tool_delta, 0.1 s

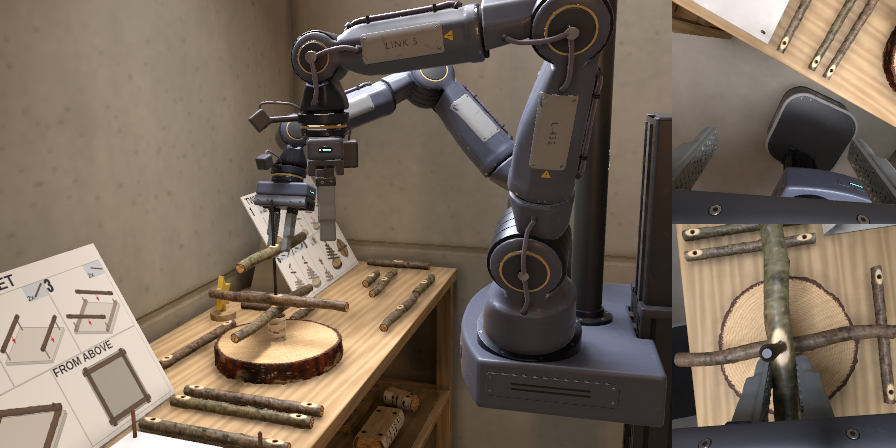R -118 309 1325, -14 93 -33, -91 0 41, 20. L -18 193 957, 0 100 0, -4 0 100, 110. Base. Camera 535, 0 20 98, 100 2 0

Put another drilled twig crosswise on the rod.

R483500543500500500480 L500500500 B500500500
